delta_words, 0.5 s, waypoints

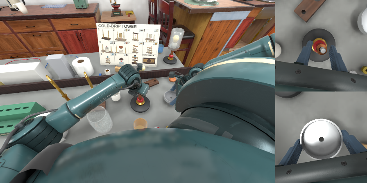R 205 487 367, -29 95 6, 19 0 98, 90. L 14 428 348, 21 91 35, 85 0 -53, 40. Base. Head -38 50. Camera 541, 0 77 64, 100 0 0

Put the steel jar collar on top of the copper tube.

R left 81 up 94 near 12 close 6 L left 46 up 67 near 39 tipnear 1 ccw 6 tipleft 1 open 52 B500500500 E500500
